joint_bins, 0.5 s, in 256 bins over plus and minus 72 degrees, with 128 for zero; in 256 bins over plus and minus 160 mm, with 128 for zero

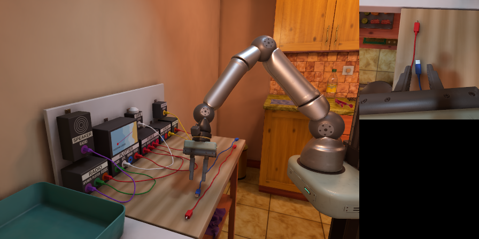R joints 31 37 46 113 4 29 -73, 534 152 61, 12 48 -87, 97 -24 0, 31. Torso joints 503. Base. Camera 569 856 454, 3 -96 -26, -100 -3 -1

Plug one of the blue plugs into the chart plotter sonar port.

127 129 128 129 127 127 127 72 128 128 128 128
